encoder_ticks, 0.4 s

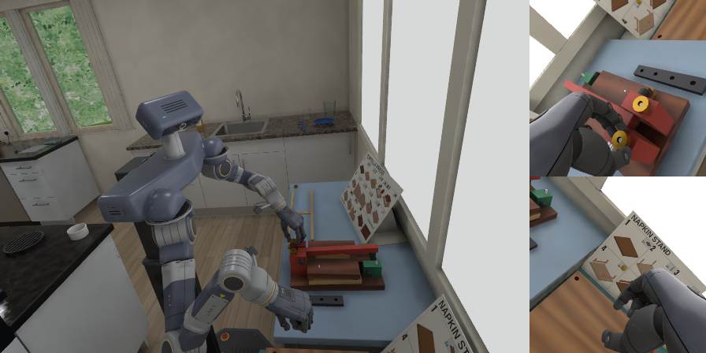R joints 73 45 -41 115 54 -105 -6, 414 -360 242, 0 0 -100, 99 17 0, 18, tips 15 24 125, 16 69 125, 7 44 74, -10 40 66, -22 39 59. L joints 61 51 -98 129 32 -78 36, 375 93 139, 0 0 -100, -88 47 0, 19, tips 16 -32 124, 24 -65 125, 7 -66 124, -10 -40 63, -21 -39 57. Torso joints 659. Base. Camera 487 -847 887, -18 88 -43, 98 13 -13
2878,2562,1580,3357,2667,855,1975,18,15,24,125,16,69,125,7,44,74,-10,40,66,-22,39,59,2740,2625,930,3515,2414,1162,2454,19,16,-32,124,24,-65,125,7,-66,124,-10,-40,63,-21,-39,57,659,0,0,2048

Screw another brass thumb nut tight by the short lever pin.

2880,2562,1582,3359,2669,854,1975,18,15,23,125,16,69,125,7,44,74,-10,40,66,-21,39,59,2743,2777,984,3356,2942,1326,1785,3,15,-39,122,23,-60,124,7,-63,123,-10,-41,58,-21,-40,54,658,0,0,2048
